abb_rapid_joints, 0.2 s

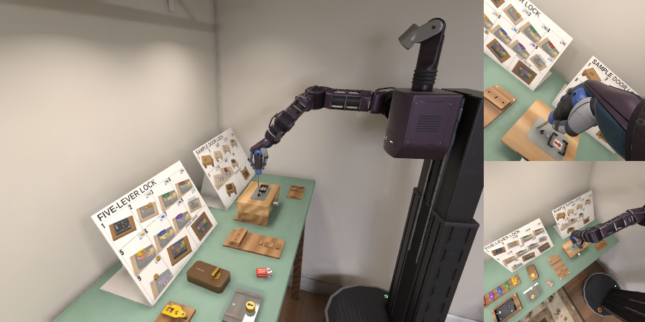R joints 94 15 -105 84 59 -66 90, 593 29 236, -1 12 -99, 99 -13 -2, 20, tips 12 20 104, 20 53 105, 5 53 105, -8 36 47, -18 35 43. Torso joints 767. Base. Camera 479 1021 652, 16 -92 -37, -99 -17 -2
MoveAbsJ [93.8,14.9,-104.6,83.9,58.8,-65.9,90.0], vmax, fine, tool0;
g_MoveTo 20.2;
Set_thumb [11.7,20.2,104.5];
Set_index [20.4,53.3,105.1];
Set_middle [5.1,52.8,104.8];
Set_ring [-8.2,35.8,47.2];
Set_little [-18.1,34.9,42.9];
Set_torso [766.6];
Set_base [0.0,0.0,0.0];

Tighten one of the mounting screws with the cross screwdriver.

MoveAbsJ [98.2,2.5,-114.4,74.0,68.9,-78.6,118.4], vmax, fine, tool0;
g_MoveTo 5.1;
Set_thumb [11.7,36.2,100.4];
Set_index [18.9,43.9,101.8];
Set_middle [4.9,45.4,101.7];
Set_ring [-8.3,35.1,46.8];
Set_little [-17.5,34.1,43.5];
Set_torso [767.8];
Set_base [0.0,0.1,0.0];
